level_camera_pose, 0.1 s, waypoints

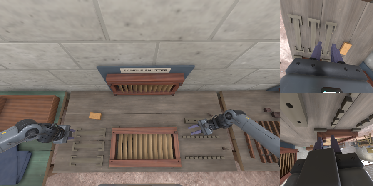R 372 856 45, -66 72 -20, 33 4 -94, 29. L -435 771 16, -2 100 0, 0 0 100, 32. Base. Head 0 69. Camera 942, 0 93 36, 100 0 0
R593714261434572480533504406029 L391693254498600500500500600032 B500500500 E500500

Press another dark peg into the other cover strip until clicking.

R603715262452586484536504407029 L391693254500600500499500600032 E502500
